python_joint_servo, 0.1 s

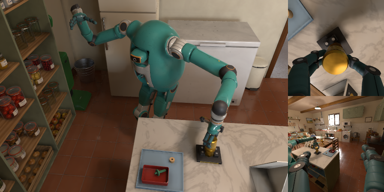R joints 42 55 32 118 -60 76 -104, 382 -232 513, 34 94 -7, 94 -34 1, 126, tips 0 -75 146, 12 74 147, -12 74 147. L joints -19 80 31 81 -98 90 164, 253 689 111, 0 1 -100, -100 -6 0, 46, tips 0 32 145, 12 -31 146, -12 -32 146. Torso joints 469. Base. Camera 1023 1030 1047, -52 -58 -63, -74 68 -2
right.servo_j([0.729, 0.966, 0.559, 2.055, -1.054, 1.324, -1.820])
right.gripper.move(0.126)
right.move_thumb(0.000, -0.075, 0.146)
right.move_index(0.012, 0.074, 0.147)
right.move_middle(-0.012, 0.074, 0.147)
left.servo_j([-0.326, 1.388, 0.543, 1.416, -1.703, 1.575, 2.867])
left.gripper.move(0.046)
left.move_thumb(0.000, 0.032, 0.145)
left.move_index(0.012, -0.031, 0.146)
left.move_middle(-0.012, -0.032, 0.146)
torso.move(0.469)
base.move(0.000, 0.000, 0.000)

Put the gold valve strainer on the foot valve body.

right.servo_j([0.732, 0.967, 0.558, 2.055, -1.055, 1.323, -1.819])
left.servo_j([-0.316, 1.383, 0.521, 1.407, -1.705, 1.566, 2.863])
left.gripper.move(0.031)
left.move_thumb(0.000, -0.002, 0.132)
left.move_index(0.012, -0.005, 0.138)
left.move_middle(-0.012, -0.004, 0.137)
